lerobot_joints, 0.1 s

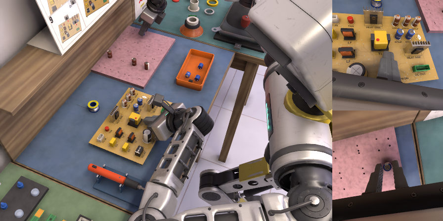R joints 102 78 -104 85 -96 67 -156, 495 -516 793, 37 -10 -92, -26 -97 0, 21. L joints 74 14 -90 122 25 -83 78, 402 -91 789, 67 -40 -63, -52 -86 0, 0. Torso joints 228. Base. Camera 292 487 1535, 7 -64 -76, -99 -14 3
{"right_j1.pos": 102.1, "right_j2.pos": 78.0, "right_j3.pos": -103.9, "right_j4.pos": 85.1, "right_j5.pos": -96.2, "right_j6.pos": 67.4, "right_j7.pos": -156.4, "right_grip.pos": 19, "left_j1.pos": 74.3, "left_j2.pos": 13.6, "left_j3.pos": -90.4, "left_j4.pos": 121.9, "left_j5.pos": 25.1, "left_j6.pos": -82.5, "left_j7.pos": 78.1, "left_grip.pos": 0, "t1.pos": 227.9, "forward.pos": 0.0, "left.pos": 0.0, "turn_left.pos": 0.0}

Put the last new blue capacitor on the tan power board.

{"right_j1.pos": 102.2, "right_j2.pos": 77.9, "right_j3.pos": -103.9, "right_j4.pos": 85.0, "right_j5.pos": -96.2, "right_j6.pos": 67.4, "right_j7.pos": -156.4, "right_grip.pos": 0, "left_j1.pos": 74.1, "left_j2.pos": 13.5, "left_j3.pos": -90.7, "left_j4.pos": 121.3, "left_j5.pos": 25.7, "left_j6.pos": -82.3, "left_j7.pos": 77.9, "left_grip.pos": 0, "t1.pos": 227.5, "forward.pos": -0.1, "left.pos": 0.0, "turn_left.pos": 0.0}
